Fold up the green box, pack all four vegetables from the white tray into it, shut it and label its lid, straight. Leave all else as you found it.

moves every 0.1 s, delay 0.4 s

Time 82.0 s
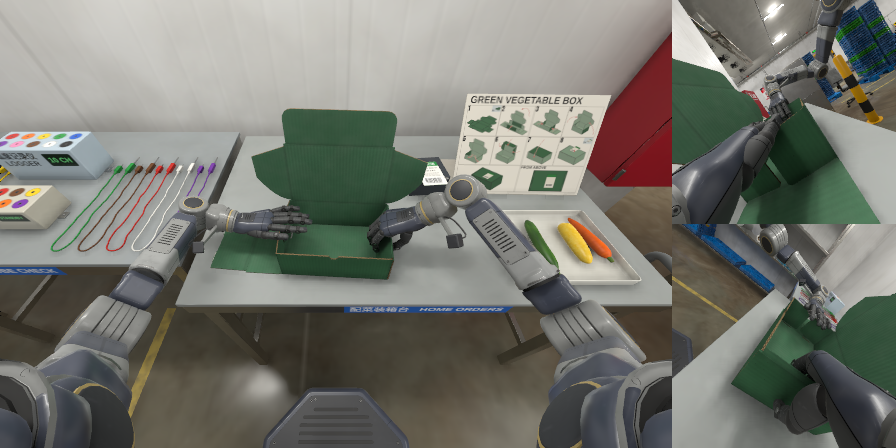C550 R533637345490599501401490509019t516536622i521569625m504571625r488572621l473568609e598604278 L464641351559580491419559497025t551393572i526359600m504347602r483355598l459372576e405607284 E500550

Lt502503505
Rt501515494i499486496m500496499r500497500l500497500 Lt501503505
R500506501t502517494i499485496m500496499r500498500
R499509501m500496499r500498500l500497499 Ll500502503
R499511501t501514495i499487496r500498500l500496499
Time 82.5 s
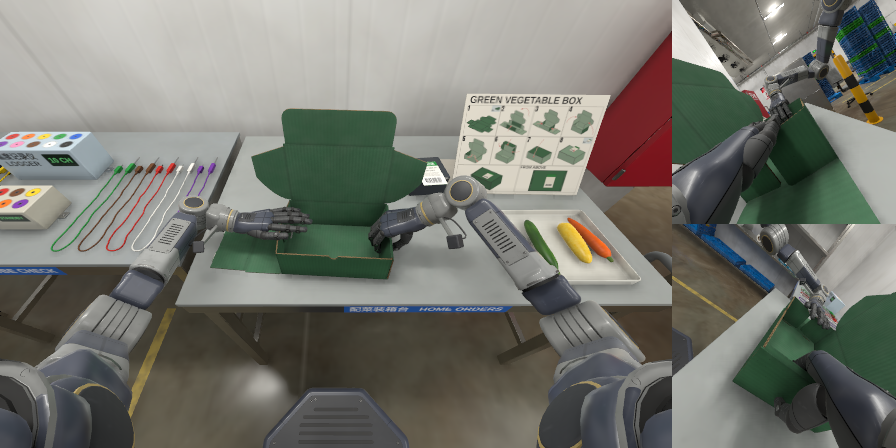C550 R534638345490599501401490509013t516539621i522566625m504567624r488568621l473566609e598605278 L464641351559580491419559497026t550394573i526359600m504347602r483355598l460376583e405607284 E500550

R499513501t501513495i499489496l500498500 Ll501503504
R498514501t501511496i499491497m500499500l500499500 Lt501502503
R498514501i499492498r500498500
R498514500t501510497 L500509498
R499515500
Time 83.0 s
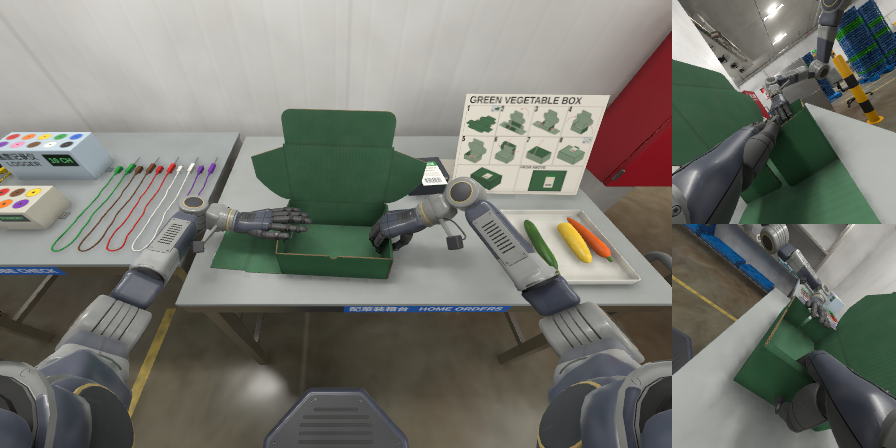C550 R534639345489599502401489509009t516540621i522563624m504565624r488566621l473565609e598605278 L464640351559580491419559497027t550395575i526359600m504347602r483355598l460376583e405607284 E500550

R499517500t501510497i499493498r500498500 Ll500502503
R499519500
R499520500m500501500 Ll500503504
R500522500r500499500 Lt501501501l501505505
Rt501511496r500499500 Ll500505506
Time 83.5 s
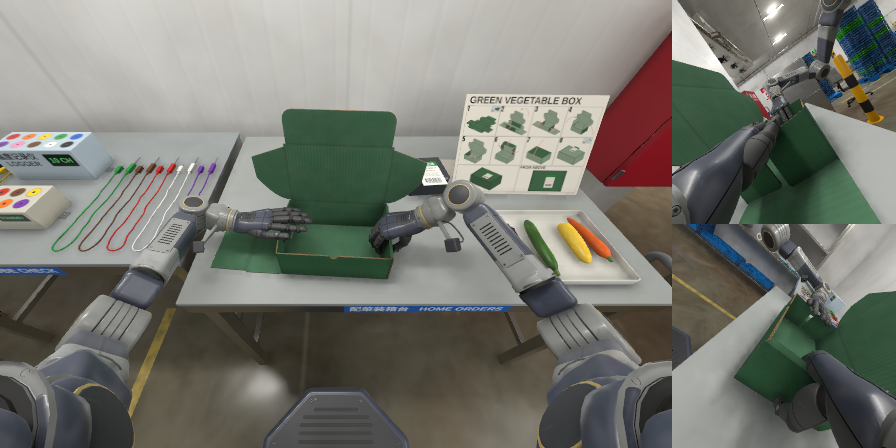C550 R534641346490599502401489509009t516539621i521561624m504564624r488564621l473564609e597606278 L464640351559580491419559497027t550395575i526359600m504347602r483355598l460376584e405607285 E500550

R500521499r500499500 Ll500504503
Rr500499500 Ll499502501
Rr500499500 Ll500506505
Li500497497l499502501
Rt500510497i500499500 Ll499501500
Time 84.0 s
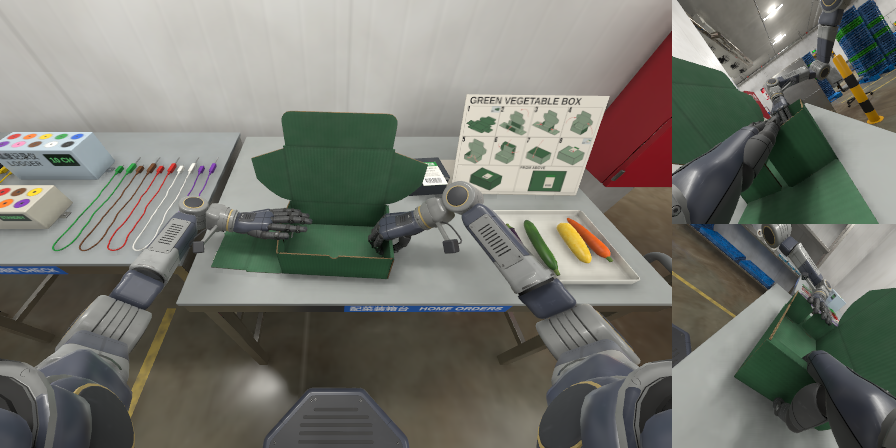C550 R534642346491600503401491510009t516538622i520558623m504565624r488562621l472564609e597606278 L464640351559580492419559497026t548394574i526359600m504347602r483355598l461378586e406607285 E500550

R500522499t500509497 Li500497497l498501499
R500524499t500508497 Lt503501500l498501499
R500525499t500508498i500499500r500501500 Li500499498l498501499
R501526499t500508498m500501501 Ll498501498
Ri500501500 Li501499498l498500498
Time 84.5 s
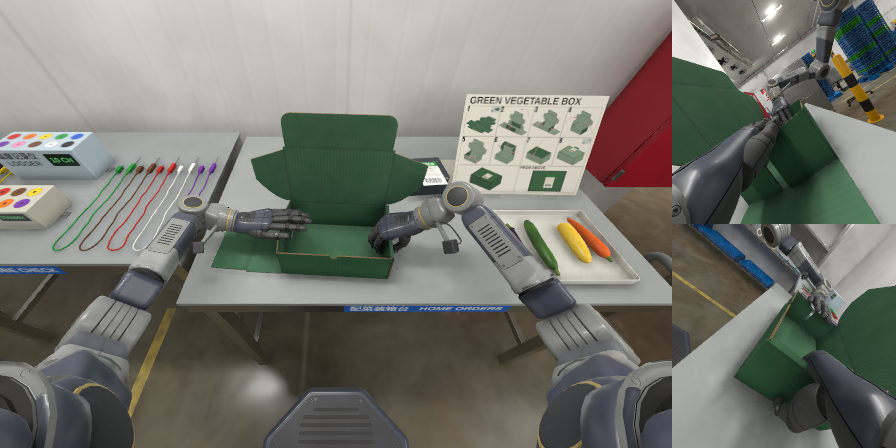C550 R534642346491600504401491510009t516537622i520558623m504565624r488561621l472564609e597606278 L464640352559580493420559498028t548395575i526356597m504347602r483355598l461378587e405607285 E500550

Rt500508498m500501500r500499500 Li500499498l498500497
Rt500507498r500499500 Lt502502503i500499498l500499498
Rt500506498i500501500 Li500498497l501501502
Rt500508497r500501500 Ll502500502
R502519498t501518493i500495498m500497499r499500500 L503507500t501503504i501497497l501501502
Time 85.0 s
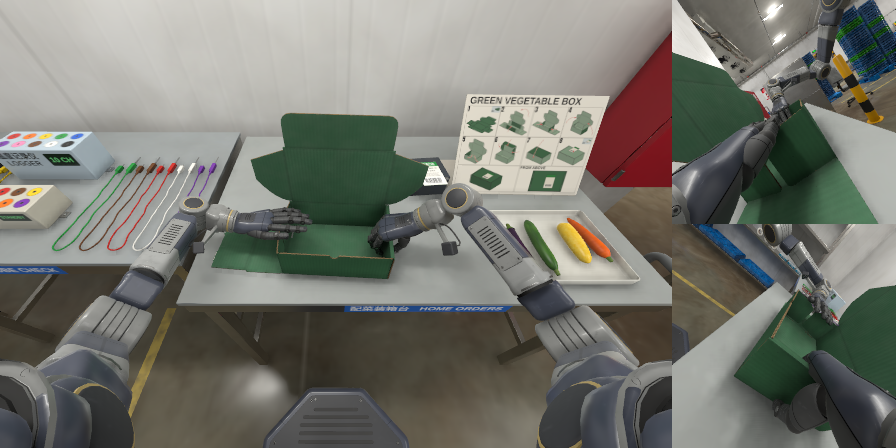C550 R534643346491599505401490510011t516535623i520558623m504566624r488562621l471563609e597607278 L464641351559580491419559497026t548393572i527358599m504347602r483355598l459379585e406607285 E500550

R502514498t503529486i500488495m500494498r500498499l501499500 L506506500
R502510498t504530485m500494498 L508506500t501503505i500497497l500500501
R501506499t504531485i500489496m500495499r501497499e500499501 L509504499i500498498l500500501
R501505499t504531485i499488496m500496500l501499500 L506495499i500499498l500499500
Ri499486495m500497500r500498500 L502483498
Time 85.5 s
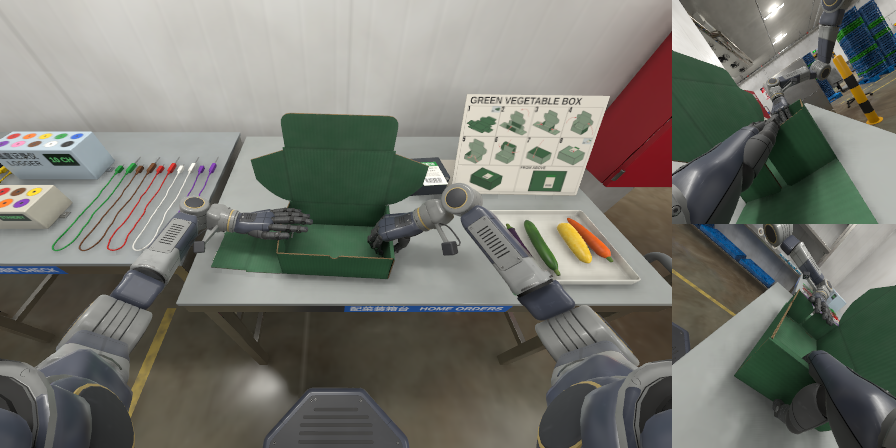C550 R534642346491600504401491509009t516536622i520556622m504564623r487561621l472563609e597607278 L465641351559580490419559497026t549394573i527357598m504347602r483355598l460378586e406607285 E500550

R500505498t504532484i499485494m500497499 L491472496501498503500i500501501e485493491
Rt504532484i499482493m500495499r500497499l501499500 L477467492501495506500t503500499e477491483
L467468490502493507500t505500497e475491478
Rt504532483m500495498 L463470489502492507500e477491477
L462471489502491508500t503500498e478489477
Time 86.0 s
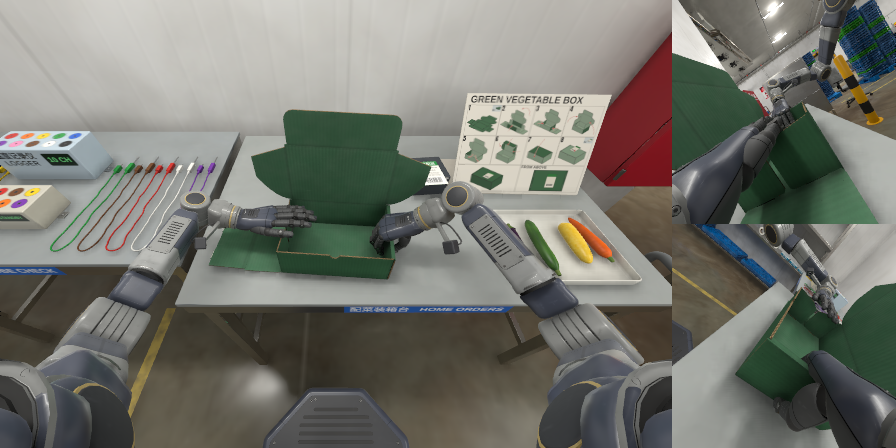C550 R534642345492600504401492509004t516539622i521557624m504559623r488559621l472562609e598605277 L467635350558581491419558496030t550396577i527355595m504347602r483355598l460377585e405607283 E500550

L463472489502491508500e479487479
L463472489502492509500
L463472489502492509500
L474481492501494506500
L490493496
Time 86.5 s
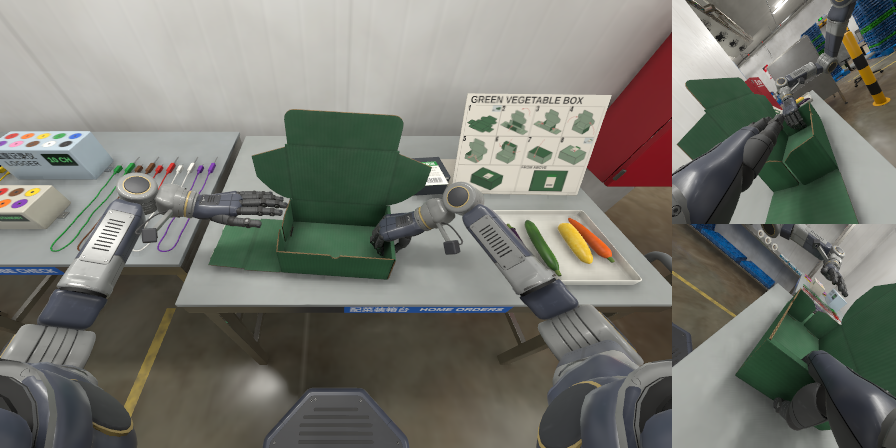C550 R534642345491600503401491509004t515538623i519556624m504558623r488559621l472561609e598606276 L450620346548588501413547487030t555396575i527356597m504347602r483355598l460377585e392602271 E500550

L499499500
hold
hold
Lt506503502i499503503m500503503
Lt521524515i495512512m499528520r500514512l500501501
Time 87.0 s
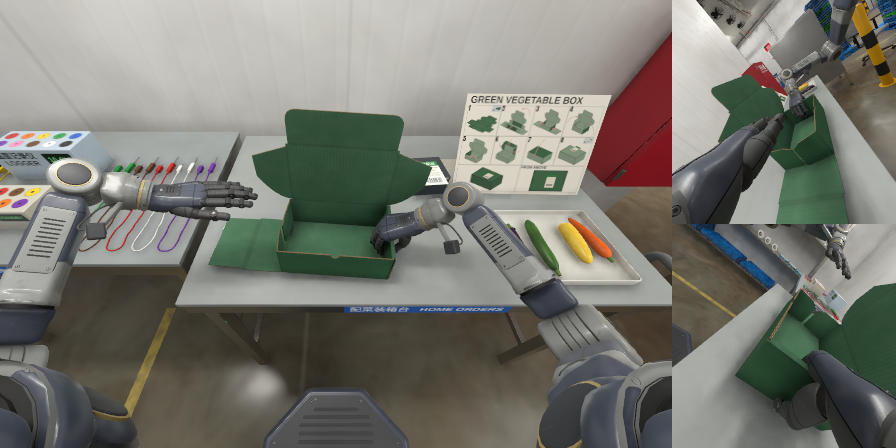C550 R534642345491600503401491509004t515538623i519556624m504558623r488559620l472561609e598606277 L434609342536593508410537477030t556396574i527356597m504347602r483355598l460377585e385596264 E500550

Lt519553533i492522519m500580518r503556523l503529518
Lt492579545i491530521m502600479r506594498l513570510
Lt447589535i494525515m502572454r507584456l517577478
Lt443564517i497516508m502528460l511551459
Ri500482492m500496499r500498500l500499500 Lt464536501l508514468
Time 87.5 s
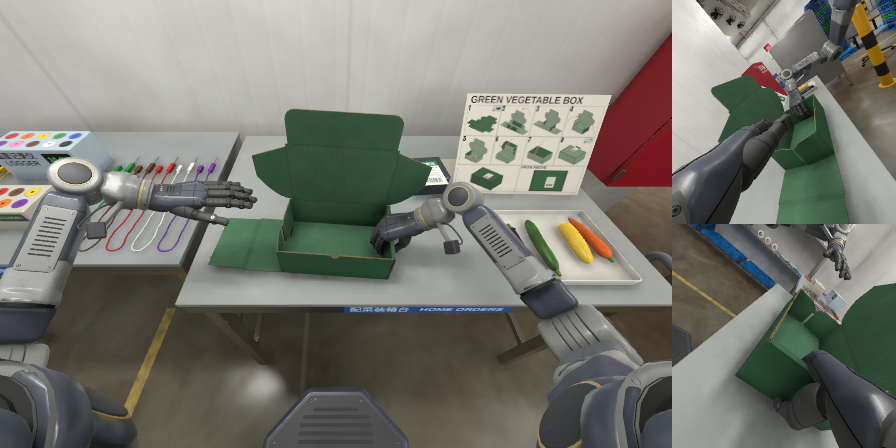C550 R534642345491600503401491509004t515538623i519556624m504558623r488559620l472561609e598606277 L434609342536593508410537478029t564402578i525361602m504355609r483358601l460377586e385596264 E500550

Lt487514497m501501494r500501493
Lt493500499i499502500m500500496r500500495l501499494
Ri504481491l501499500 L498504505500499502500t494489500i499508501m500500497
L494509511499497504500t497488501i500512501
L492511515498495505500t499489498i500509500
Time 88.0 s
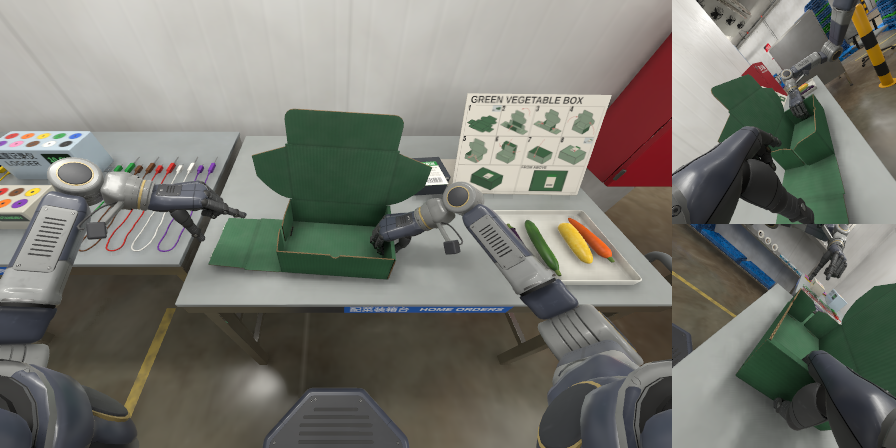C550 R534642345491600503401491509004t515538623i517556624m504558623r488559621l472560609e598606277 L434609342536593508410537478068t521509624i516395624m506457578r490460570l478462564e385596264 E500550

L492512516498495506500t500490492i500505498
L491512516498495507500t501488484i500507489e498491509
L491512516498495506500t501490485i501511483e498490509
Rl500499500 L491512516499495506500t500496491i501510484
L492512516499495506500t499496497i500501501
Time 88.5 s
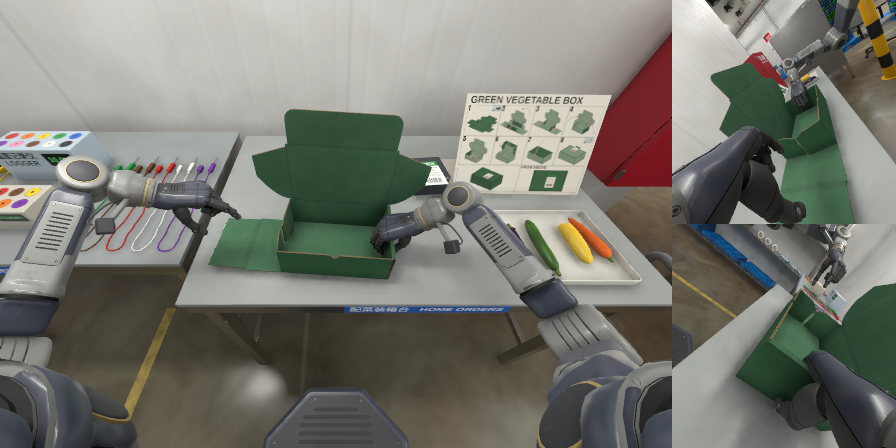C550 R534642345491600502401491509004t514538623i516556624m504558623r488558621l472559609e598606277 L431613347530595508409531472048t515496623i515410626m506457574r490460566l478461559e385595266 E500550

L493513514498496505500t499500500i499497503
L494516512499496505500t500497500i500503497
L495517511499497504500t501492499i502512492m500500497r500499498l501500498
Ri503480491m501496498l499499500 L495518510499497504500t502485497i503517492r500500497l501500497
L496519507t500502499i500499499m500500499r500500499l501500500
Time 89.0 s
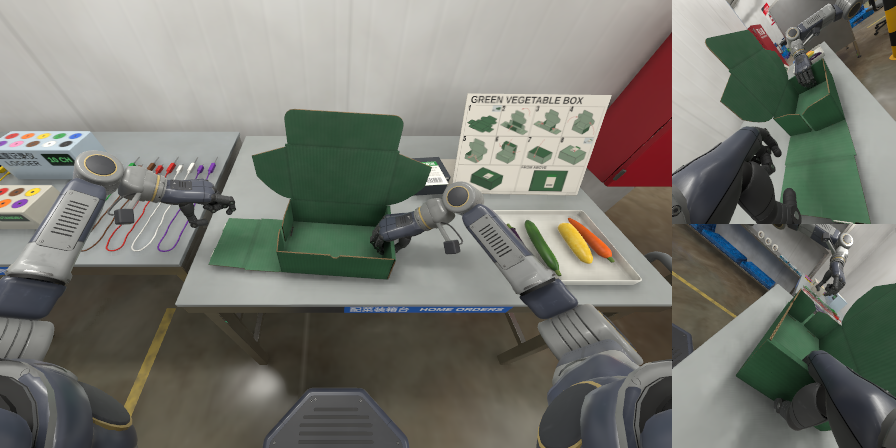C550 R534642345491600502401491509004t514538623i517556624m504558623r488558621l471559609e598606277 L426619355520598507409521464030t516485608i516422611m506457574r490460566l478461559e385591271 E500550

L498520503500499501500i499491501m500500502r500500502l500500502
Rt505533482i500482491l500501500 L500520500r500500502l500500502e503506499
L501520499e503505499
L501519499
Ri502480490l503498500 L501518500t500501500
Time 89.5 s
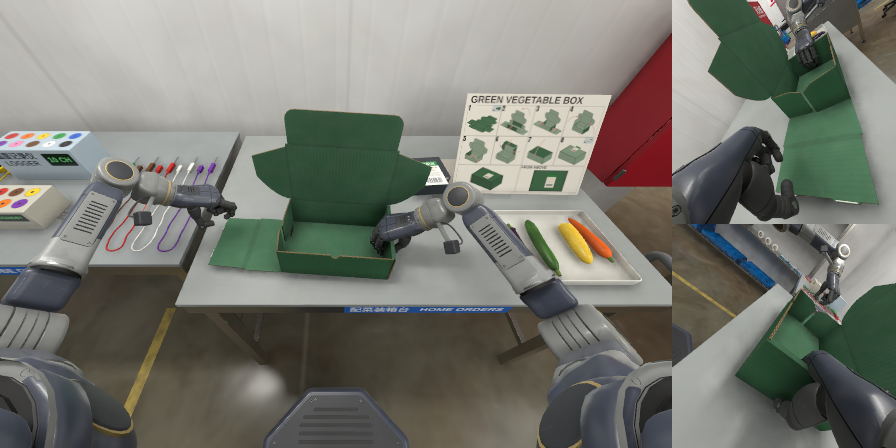C550 R534642345491600503401491509004t515538623i520556624m504558623r488558621l470559609e598606277 L422630361512599506410514459019t517477606i517430607m506457572r490460564l479461558e387592275 E500550

L500517500
Ri501481491l502498500 L500516500
Ri498484492l500499500 L501515499
Ri497485493l499499500 L502514499
L506510499
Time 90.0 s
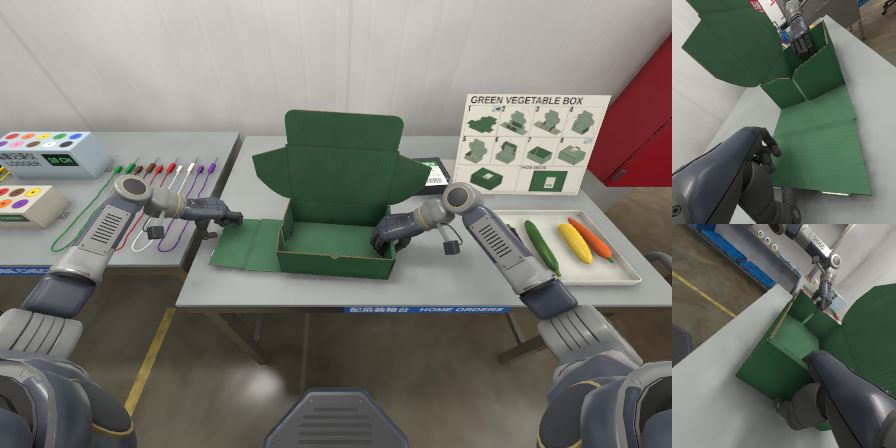C550 R534642345491600503401490509004t515538623i520556624m504558623r488558621l471559609e598606277 L423641361512599506410514458029t516483607i516423607m506457574r490460566l479461559e389596274 E500550

Ri499482491l500500499 L512505499500500501500
L513502499
L511498498
Ri503479490l500499500 L510493499e498498500
L511488499t505497499e496495500
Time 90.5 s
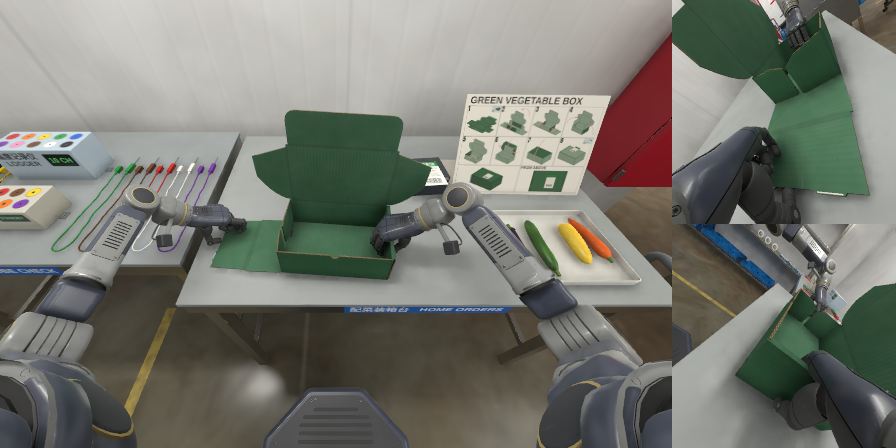C550 R534642345491600503401491509004t516538623i521556624m505558623r488558621l471559610e598606277 L424647362512599506410513458029t515483607i516423607m506457574r490460566l479461559e391599275 E500550

Ri501481491 L512481499
Ri499484492 L514477498t506495498
Ri496487494 L519474498
Ri494490496m500498499l502499500 L523472497t506495497
Ri496488494 L530473497t506495497
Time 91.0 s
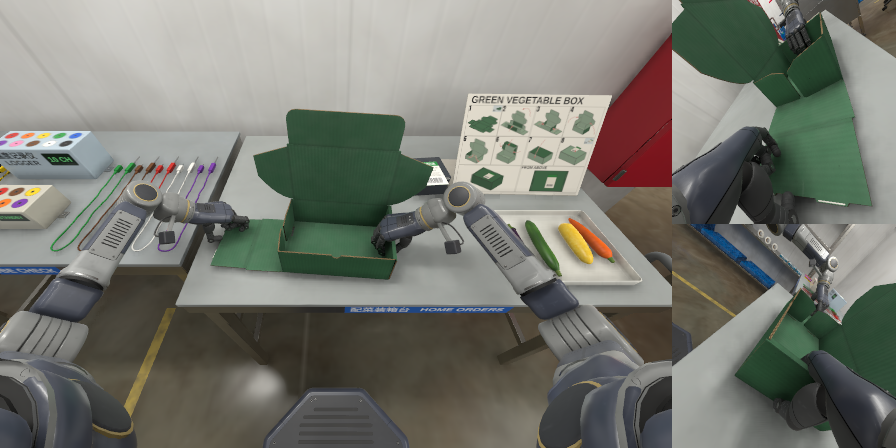C550 R535642345491600503401491510004t516538623i522555624m505557623r488558621l470559609e598606276 L426643361511599506410512458032t513487608i516423607m506457574r490460566l479461559e390598274 E500550

Rt505535481i498485493 L535477497t506496498e499493507
L533485497
L523491498
Ri498484492 L499495499501499497500r500500501
L473499501502499494500t501500499
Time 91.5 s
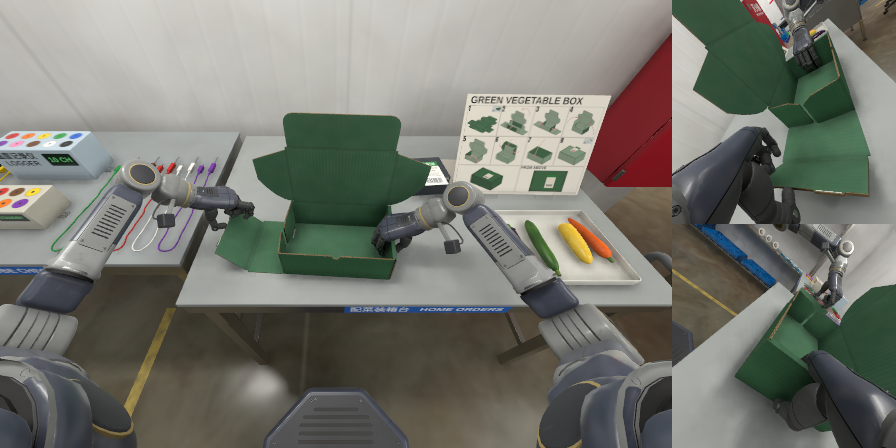C550 R535642345492600503401492509004t515537623i522555624m504557623r488558621l471558609e598605277 L435629361511599506410513458027t517481606i516423607m506457574r490460566l479461559e388594276 E500550

Rt506534482i499483492 L459509502503500492500t500501500
Ri500481491l500499500 L460521502504500491500t499502500e502511490
L472533501504500492500t498502500e506514492
Ri498483492l500500499 L487540500503500494500t498502500e511517496
Ri496484493l500501500 L507525499502500496500t498502500e509514497
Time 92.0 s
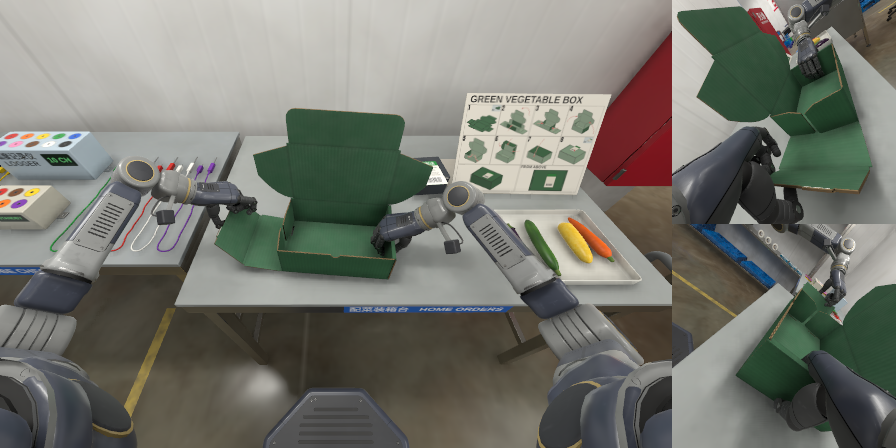C550 R534642345491600502401491509004t515538623i520556624m504557623r488558621l471558609e598606277 L436625360515599508411517458026t519481606i516423607m506457574r490460566l479461559e388594275 E500550

L524499498t498501500
Rl501499500 L527482497t499501500
Ri499481491 L520476498
L517475498
L518475499
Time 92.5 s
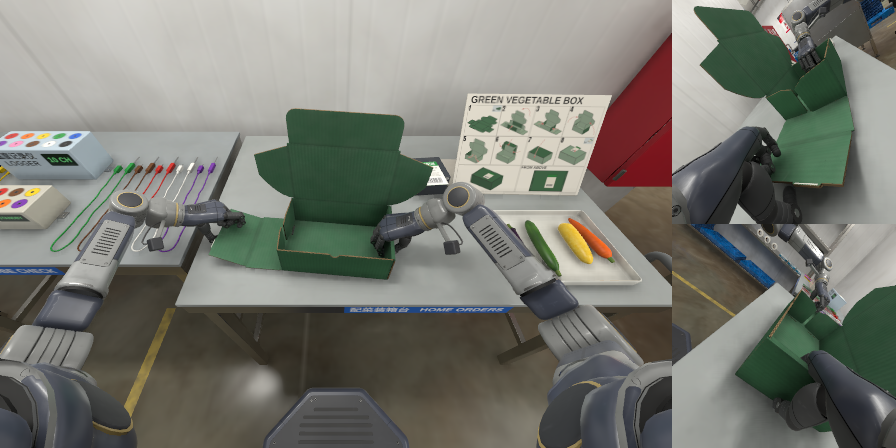C550 R534642345491600503401491510004t517538623i524556624m505557623r488558621l471559609e598606276 L427641361529595513414531460028t517483606i516423607m506457574r490460566l479461559e392602271 E500550

L521474498e496491505
L526472498
L531472497
L537472497
Ri500481490l499500500 L542477497t503496498l499501500e502492513
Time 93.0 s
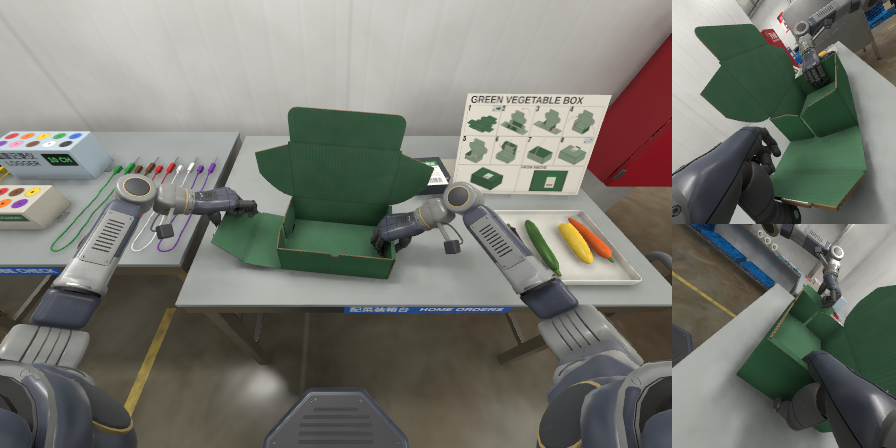C550 R534642345491600502401491510004t515538623i520556624m504558623r488558621l471558609e598606277 L439627360528595513414531460029t516484607i516423607m506457574r490460566l479461559e391601271 E500550

Rr500499500l501499500 L544483497t504494497e503493514
Ri499482492 L531484497t505493497
Ri496484493l502500500 L512483499t506492497r500502499
L498478501t505494496l500501501
L492473500t504495496
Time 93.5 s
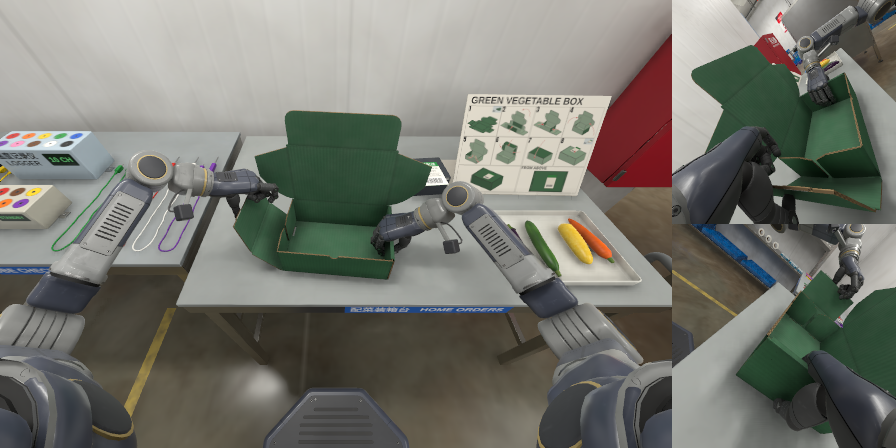C550 R535642345492600502401492510004t516538623i523555624m504557623r488558621l471558609e598606277 L456612359527595514413530461034t512489609i516423607m506457574r490459567l479461559e390595276 E500550

R498505498i498481490r500498500l499499500 L494480499l501500501
Ri499480490l500499500 L497492500r499502499
Rt506533482i497482491 Lt501499497l501500502
Ri493485493r500498499l501501500 Lt500499498
L501499499t500500498l501499502
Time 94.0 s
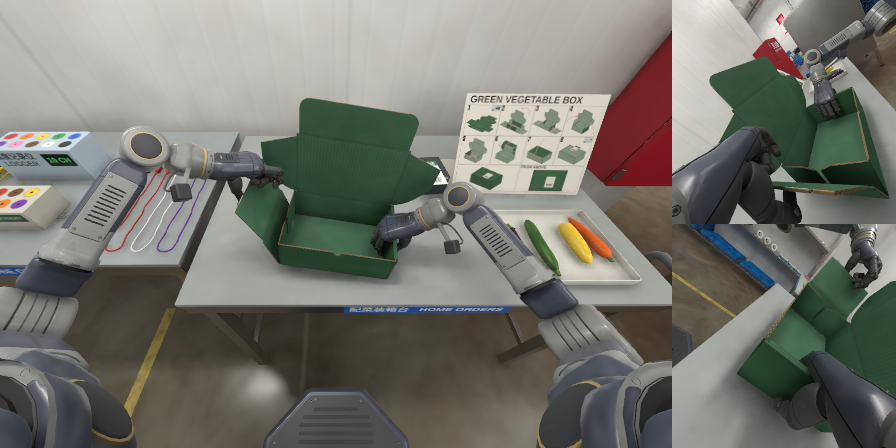C550 R534642345491600502401490510004t515539623i521557624m504558623r488558621l473558609e598606277 L459600358528595514413531461027t517482607i516423607m506457574r490459566l478462559e389590280 E500550

Ri494483492r500497499 Lt499502499i499498501r500501499
Ri497481491r500497499l500499500 L499506499t500508510i499490514e499500499
L496515500t499515518i499491518r501501499
L493520500t497511516i500494512
L491521500t498504508i500497504l500500499
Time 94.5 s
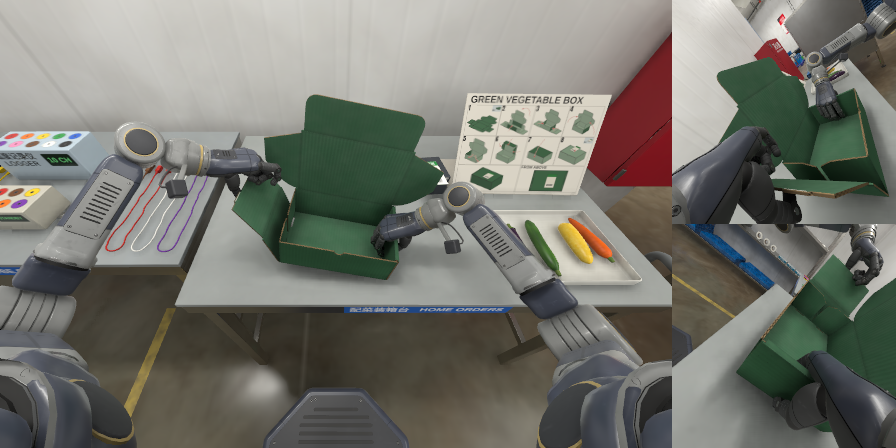C550 R534642345490599501401490510004t517539623i522557624m504558623r487558621l473558609e598606276 L458599358528595514414531460027t517482606i516423607m506457574r489460566l479462559e388589280 E500550

Rt503533482r501497499l500501500 L489521501t501498502r500499500
L488522501t502496500
L486521501t502497499r500499501
L484519501t503500498e500505493
L483516501t502501499
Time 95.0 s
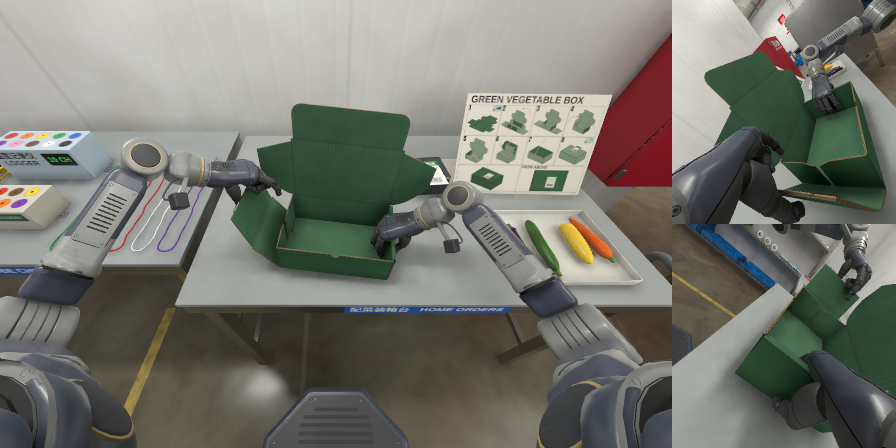C550 R534642345491600502401491509004t518538623i526556624m504558623r487557621l473558609e598606277 L455608359529595513414532460048t514496625i515411625m506457574r490461565l479461560e389592278 E500550

L482513501t502502499
L482506501t502501500l501500501
Ri494480490l500499500 L481498501t502501500
L481490502t502500500
L481484502t499500501
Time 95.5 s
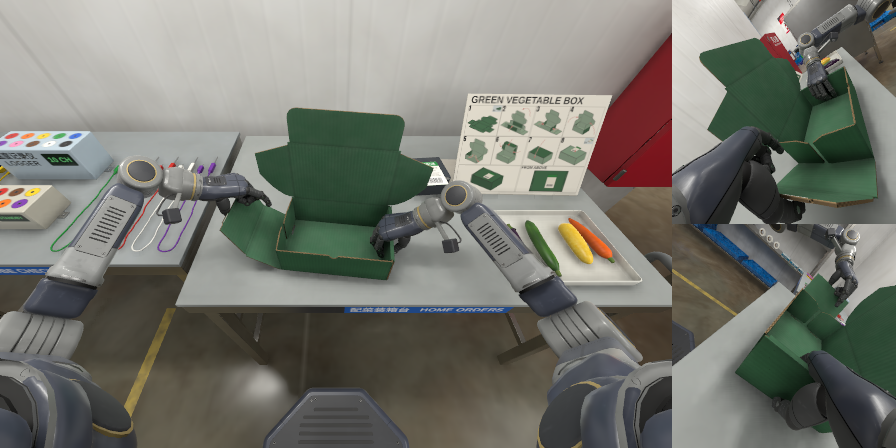C550 R534642345493600502401493509003t518538623i526556624m505558623r488557622l472558609e598605277 L446618360528595513414531460047t517495623i515410625m506457574r490460566l479461559e390597274 E500550

L480481502t497501501e492485503
L481480502
Ri501479490l501501500 L488486501t498501500
L496494500t499500500
hold
